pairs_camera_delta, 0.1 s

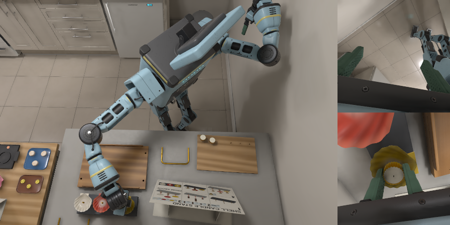R -223 473 1205, 2 45 89, 13 -88 45, 34. L 475 -496 1367, 1 45 89, -73 62 -30, 110. Base. Camera 1378, -2 -45 -89

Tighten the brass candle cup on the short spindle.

R: position x=+0 y=+0 z=+0 rotation rx=+0.5 ry=+12.1 rz=+23.8 grip=-10 | L: position x=+0 y=+0 z=+0 | base forward=+0 left=+0 turn_left=+0.0
